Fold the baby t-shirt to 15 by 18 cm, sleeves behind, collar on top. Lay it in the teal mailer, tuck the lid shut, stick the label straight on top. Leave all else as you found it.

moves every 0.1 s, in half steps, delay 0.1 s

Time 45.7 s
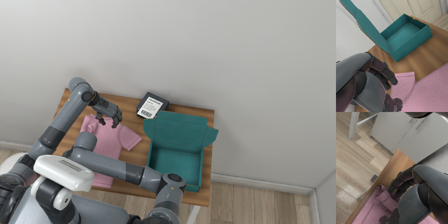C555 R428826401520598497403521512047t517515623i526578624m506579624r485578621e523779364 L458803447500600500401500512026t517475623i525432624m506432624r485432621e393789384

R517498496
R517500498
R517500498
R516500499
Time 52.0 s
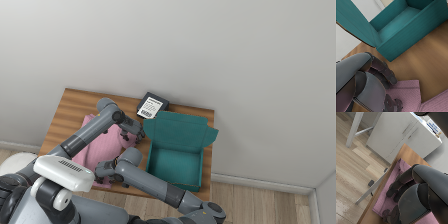C555 R459832393500600500401500512023t516527623i525567625m506567624r486567621e554781340 L483831446500600500401500512029t517476623i526431625m506430624r485431621e404790383

R498504500t501504499m500499500r501494500 L496504501t500496500i500504500m500505500r500504500
R496504501t501513497i499492498m500497499 L491504502t501495500i500503500m500501500r500505500
Rt502522493i499488496m500494498r500495500 Lt501485496i499508498m500503499r500504500
Ri499489496 Lt502476492i499513496m500506498r500504500
Rt501511496i500494498r500498500 Lt502481494i499511497
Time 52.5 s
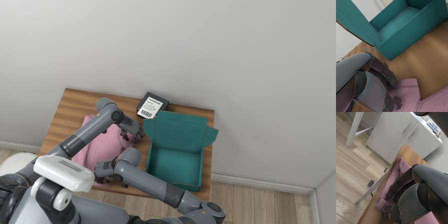C555 R458832393500600500401500512006t517539621i525559623m506564623r486562621e554781340 L482831446500600500401500512019t517470623i525435624m506433624r486436621e404790383

Rt501505499i500496499m500498500r500498500 Lt501492498i500505499r500503500
R500500500i500495499r500498500 L498500500t501496499i500504499m500503499r500503500
R498500500t502512495i499491497m500496499r500498500 L496500499t501492497i499508498m500504499r500503500
R494500501t502512495i499491497m500496499r500498500 L494500501r500503500
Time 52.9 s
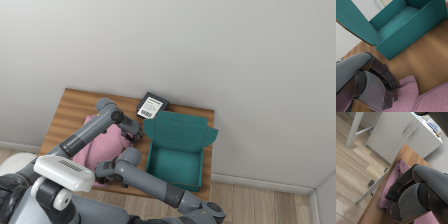C555 R458832393500600500401500512000t517543620i525558623m506560623r486559621e554781340 L482831446500600500401500512000t518455619i525442622m506440622r486440621e403791383

Rt502510496r500498500 L494500501m500503500
Rt501509497i499492498 Lt501495498i500506498r500503500
Rt501508497m500498500r500498500 Lt501497500i500505499m500501501
R500502500t501507498i499493498 Lt501499501i500504500
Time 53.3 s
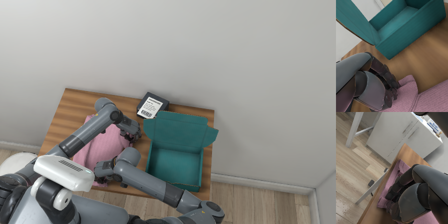C555 R457832393500600500401500512000t517543620i524558623m506559623r487557621e553781341 L481831446500600500401500512000t518454619i524443623m506442622r487443621e403791383

Rr500498500 Li500504499m500501500r500502500
R498502500t502516493i499488495m500495498 L498502502t502489496i499509497m500505499r500502500
R498502502t503518492i499487495m500494498 L496502501t502483492i499512495m500506498r500502500
R498502502t503518492 Li499512495m500506498r500502500
